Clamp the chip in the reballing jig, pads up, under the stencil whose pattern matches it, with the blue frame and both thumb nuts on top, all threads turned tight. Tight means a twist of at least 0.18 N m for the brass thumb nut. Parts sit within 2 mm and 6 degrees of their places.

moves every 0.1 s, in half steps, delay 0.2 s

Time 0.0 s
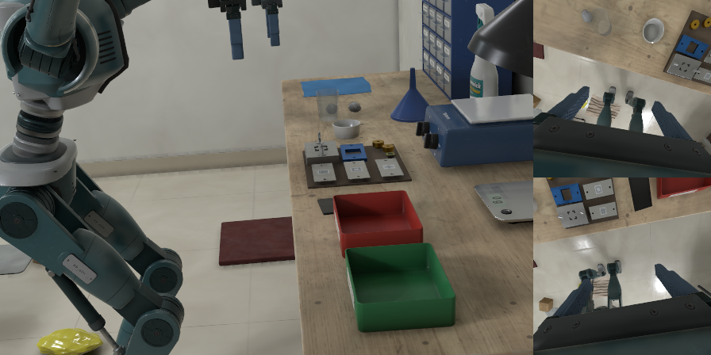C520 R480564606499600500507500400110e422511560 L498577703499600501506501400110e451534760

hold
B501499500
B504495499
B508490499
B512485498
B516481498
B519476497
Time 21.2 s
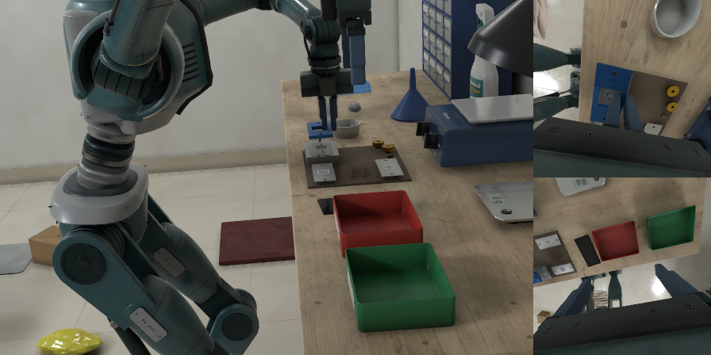C520 R528564540499600500501500400110e468511498 L525619653500600500600500500008e496548720

L500508480
L501506485
L501504494
L500506498
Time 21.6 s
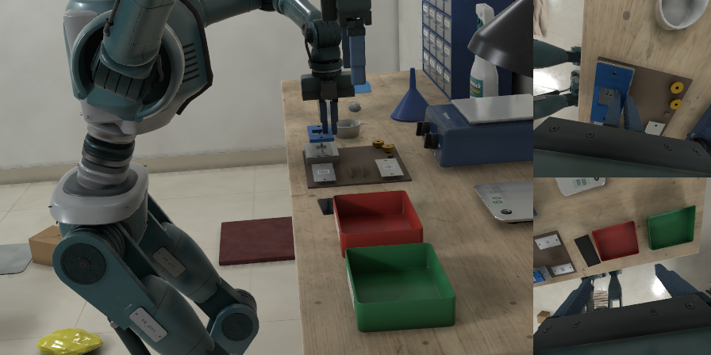C520 R528564540499600500501500400110e468511498 L525621649499600501600501501008e499549717

L500510500
L500516500
L500520498
L500524500
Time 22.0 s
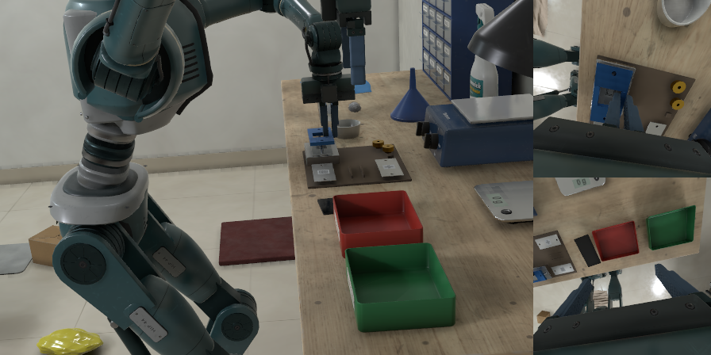C520 R528564540499600500501500400110e468511498 L525623649499600501600501500008e499550717

L500520500
L500512500
L500506500
hold
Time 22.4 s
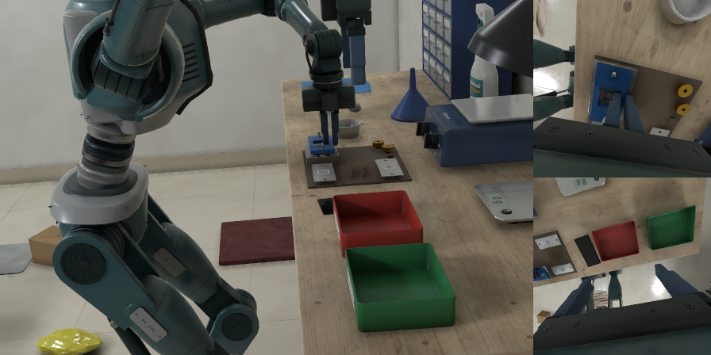C520 R528564541499600500501500400110e468511498 L525627649499600501600501500008e500552716

hold
L500500500500500500508
hold
hold
hold
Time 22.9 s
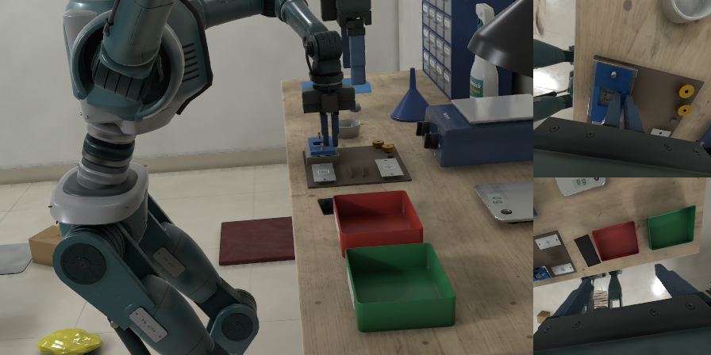C520 R528564540499600500501500400110e468511498 L525627649499600501600501500013e500552716

L500498500
L504486501
L511472504500498498520
L522472508498480500500e495482505
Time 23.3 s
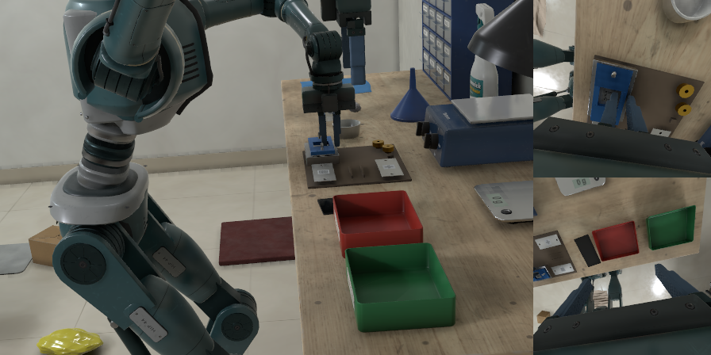C520 R528564540499600500501500400110e468511498 L525626649499600501600501500016e500551716

L533482512498458500500e498486500
L559490519500430500500
L578494525500412502500
L583494528498406502500
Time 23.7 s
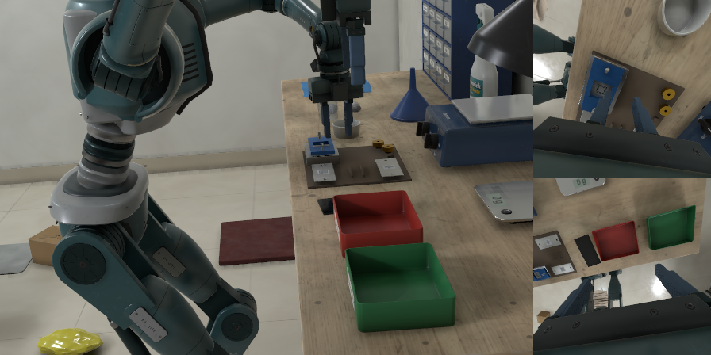C520 R528564540499600500501500400110e468511498 L533622651500600500596500529036e499549716

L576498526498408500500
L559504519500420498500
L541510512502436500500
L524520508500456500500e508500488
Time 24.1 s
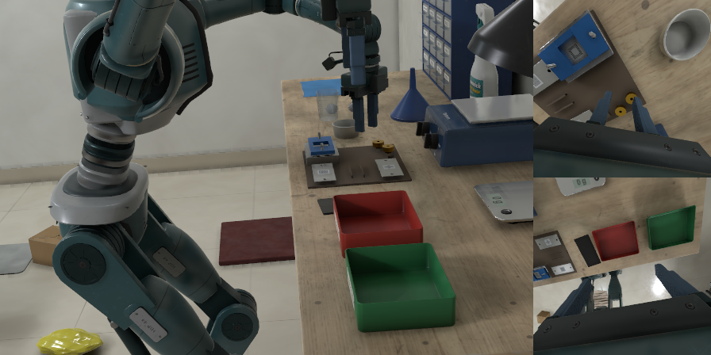C520 R528564541499600500501500400110e468511498 L548622656499600499558501581036e502550713

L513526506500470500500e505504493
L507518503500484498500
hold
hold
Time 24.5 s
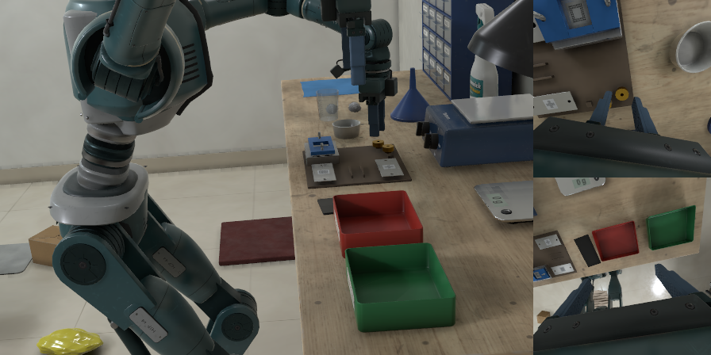C520 R528564540499600500501500400110e468511498 L552626658499600499537501593036e503551711

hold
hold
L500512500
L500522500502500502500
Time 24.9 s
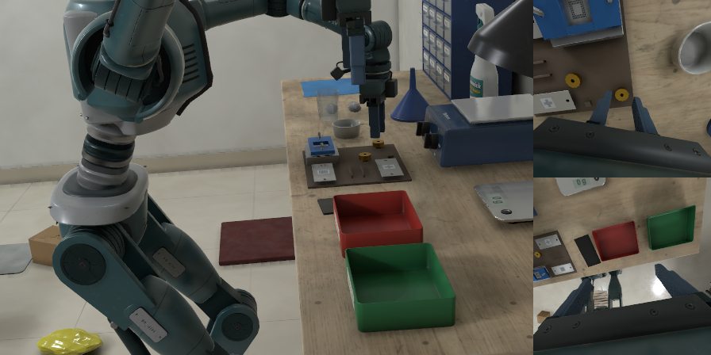C520 R528564540499600500501500400110e468511498 L552626658500600499537501593036e503551712

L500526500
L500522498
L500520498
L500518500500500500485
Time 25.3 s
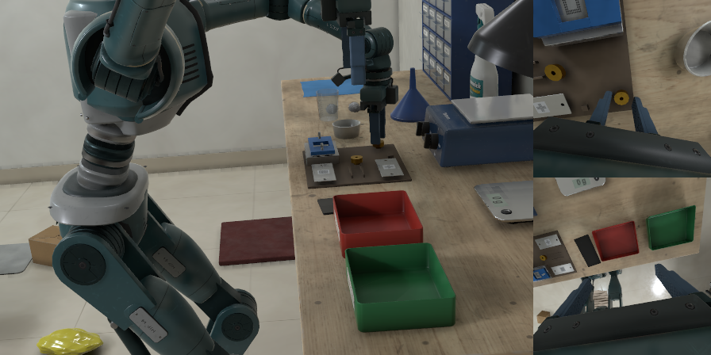C520 R528564540499600500501500400110e468511498 L552631658499600500537500593036e504553710

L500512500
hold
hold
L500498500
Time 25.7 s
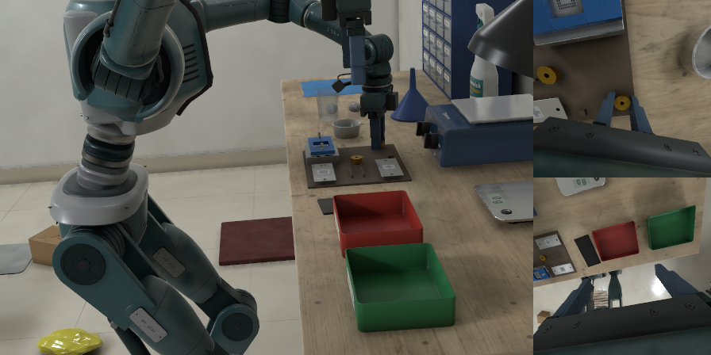C520 R528564541499600500501500400110e468511498 L552633658499600500537500593025e504555710

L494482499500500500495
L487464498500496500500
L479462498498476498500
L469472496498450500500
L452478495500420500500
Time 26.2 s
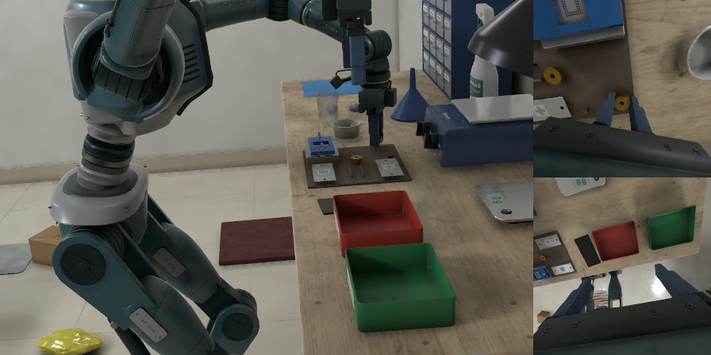C520 R528564540499600500501500400110e468511498 L550628657499600500534500594025e502552712

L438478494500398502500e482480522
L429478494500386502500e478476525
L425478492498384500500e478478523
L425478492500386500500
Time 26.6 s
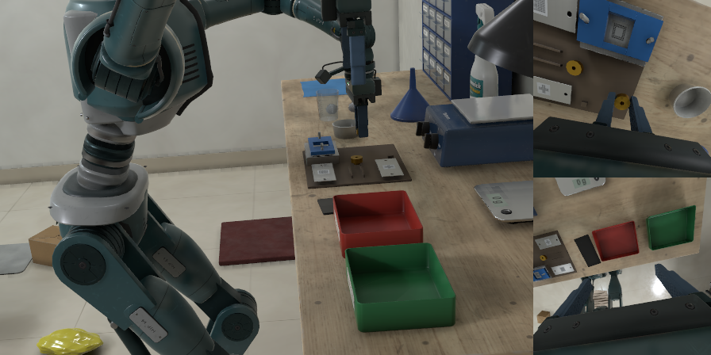C520 R528564540499600500501500400110e468511498 L539623656500600500474500597025e498548717

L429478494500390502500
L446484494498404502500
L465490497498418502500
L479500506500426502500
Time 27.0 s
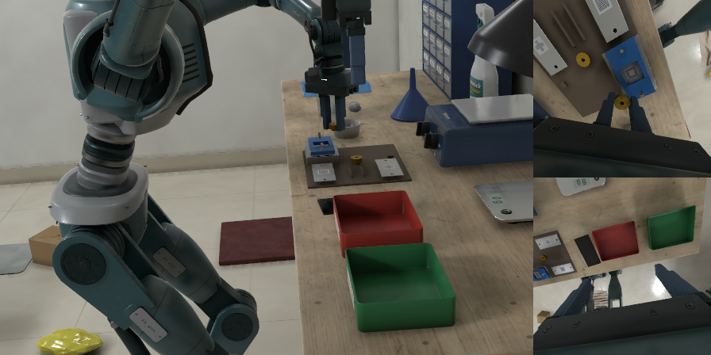C520 R528564540499600500501500400110e468511498 L524619655500600500413500549025e494545721

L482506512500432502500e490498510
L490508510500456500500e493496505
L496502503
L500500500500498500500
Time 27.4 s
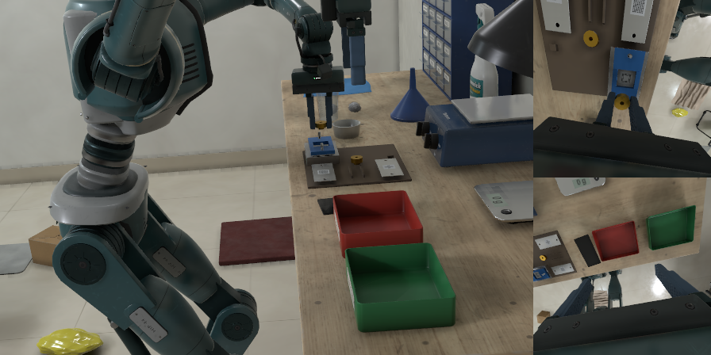C520 R528564541499600500501500400110e468511498 L520619656500600500400500498025e492545723

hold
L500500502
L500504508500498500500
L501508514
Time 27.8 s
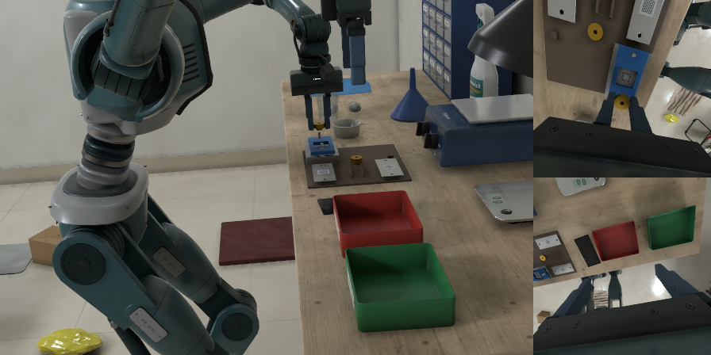C520 R528564540499600500501500400110e468511498 L519619656500600500400500497025e492545723

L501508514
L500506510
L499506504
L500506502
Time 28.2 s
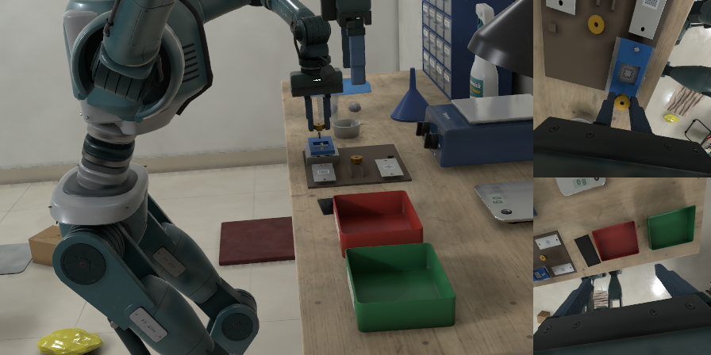C520 R528564541499600500501500400110e468511498 L520621659500600500400500496025e490546725

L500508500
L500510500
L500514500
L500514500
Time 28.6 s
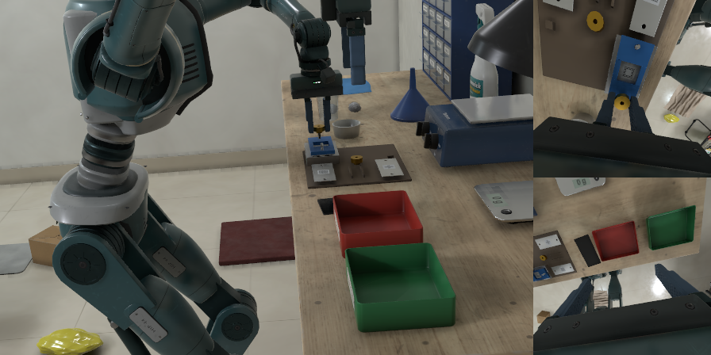C520 R528564540499600500501500400110e468511498 L519622659500600500400500496025e491547725

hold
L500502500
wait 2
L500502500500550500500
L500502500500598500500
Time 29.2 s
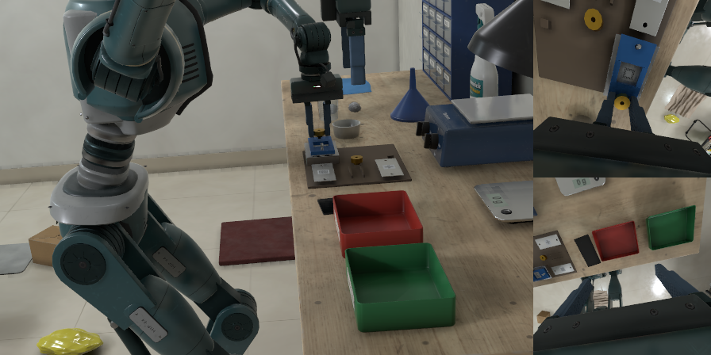C520 R528564540499600500501500400110e468511498 L519624659500600500400500496025e491548725

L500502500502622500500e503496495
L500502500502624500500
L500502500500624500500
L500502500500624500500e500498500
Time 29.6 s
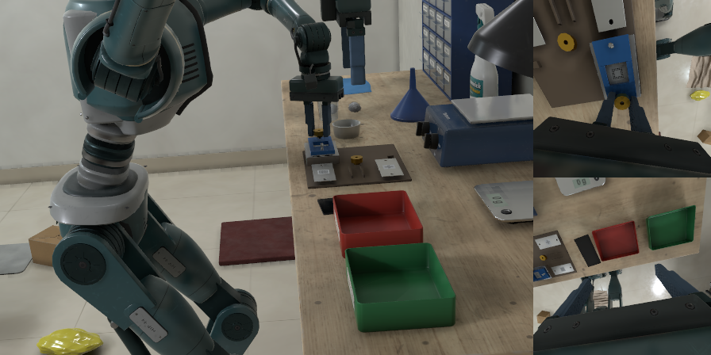C520 R528564540499600500501500400110e468511498 L519624659500600501426499568025e491547725

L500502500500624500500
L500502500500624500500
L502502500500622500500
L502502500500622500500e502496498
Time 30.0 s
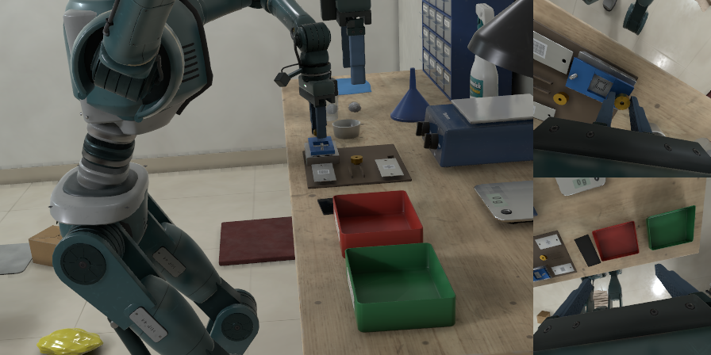C520 R528564540499600500501500400110e468511498 L519624659499600500507500600025e491547725

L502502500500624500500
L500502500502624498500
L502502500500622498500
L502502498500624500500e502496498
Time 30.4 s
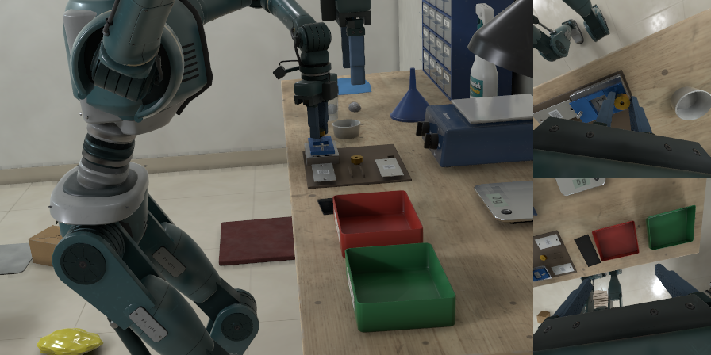C520 R528564540499600500501500400110e468511498 L519624659499600500575500567025e491547725

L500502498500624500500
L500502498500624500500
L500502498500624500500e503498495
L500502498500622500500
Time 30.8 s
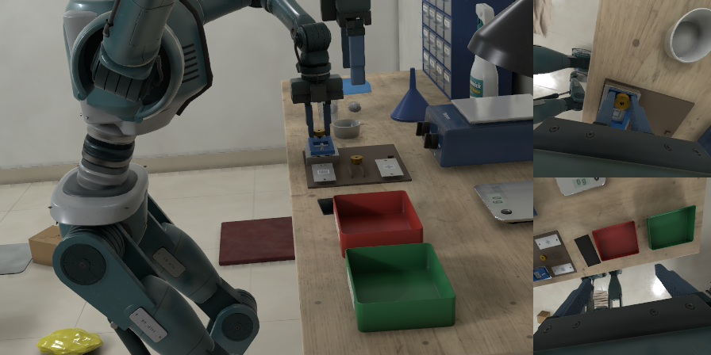C520 R528564540499600500501500400110e468511498 L519624659500600500599500484025e491547725

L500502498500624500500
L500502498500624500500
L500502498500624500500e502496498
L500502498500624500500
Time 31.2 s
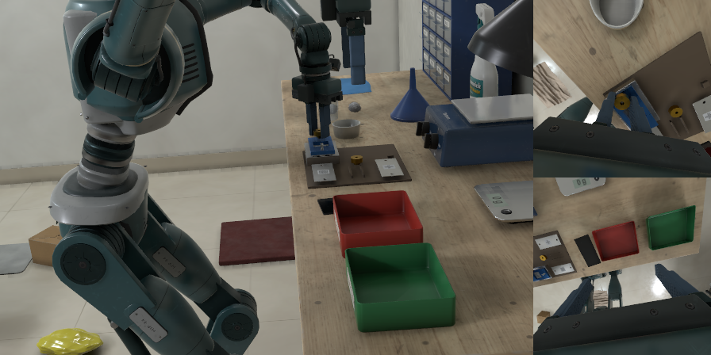C520 R528564541499600500501500400110e468511498 L520624659500600500550501413025e491547725

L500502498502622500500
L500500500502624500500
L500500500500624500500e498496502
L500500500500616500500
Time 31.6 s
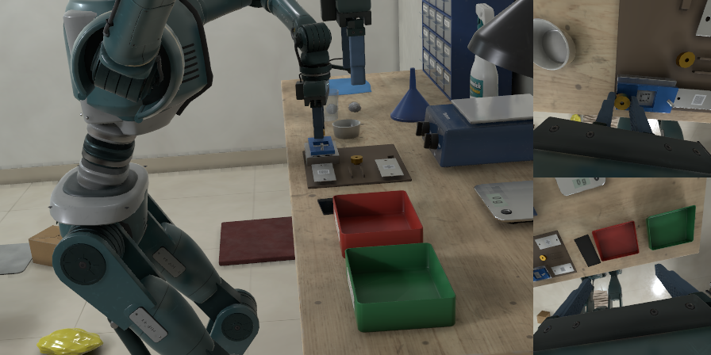C520 R528564541499600500501500400110e468511498 L520624659500600501465501406025e491547725

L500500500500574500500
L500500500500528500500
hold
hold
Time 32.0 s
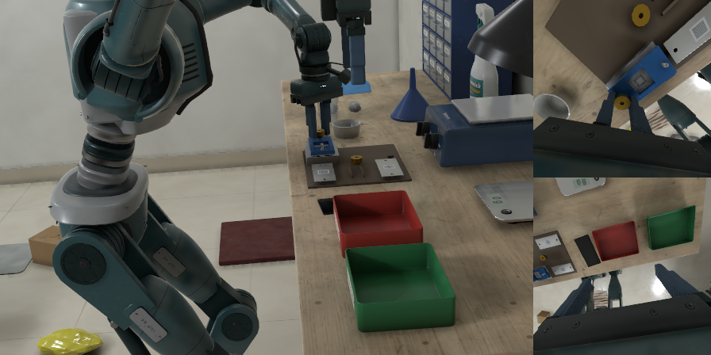C520 R528564540499600500501500400110e468511498 L519624659499600500415500448025e491546725

L500500500500452500510
L500500500500402500506e502498498
L500500500500380500500
L500500500500378500500
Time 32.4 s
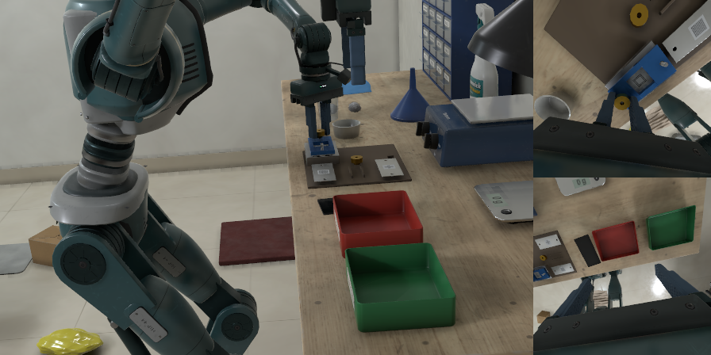C520 R528564540499600500501500400110e468511498 L519624659499600500428500431029e491546725

L500502500500376500500e502500498
L500500500498378500500
L500500500498378500500
L500500500500378500500e502500498
